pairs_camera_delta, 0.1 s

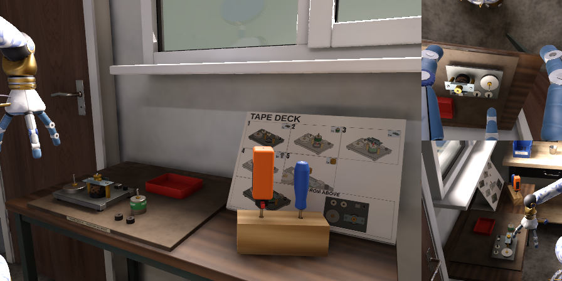R -468 17 820, 1 98 20, -62 -15 77, 142, tips 0 -82 147, 71 41 147, -71 41 147. Base. Camera 377, -1 -98 -20

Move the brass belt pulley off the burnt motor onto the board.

position x=+1 y=+0 z=+0 rotation rx=+0.0 ry=+0.0 rz=+0.1 | base forward=+24 left=-12 turn_left=-0.1
